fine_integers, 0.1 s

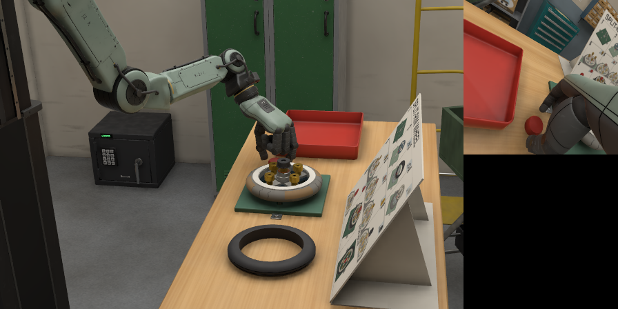R 348 496 27, 0 0 -100, 99 -17 0, 33, tips 20 21 148, 19 92 149, 8 53 87, -14 48 78. Camera 1049 -1081 804, -42 81 -41, 89 45 -5
34824,49576,2724,-24014,-20242,-21,3257,1962,2096,14849,1940,9237,14943,810,5290,8667,-1360,4833,7764

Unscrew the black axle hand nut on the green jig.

35176,48974,6208,-24452,-19713,-20,2056,1962,3196,14749,2040,8237,14943,810,5190,8667,-1360,4933,7764
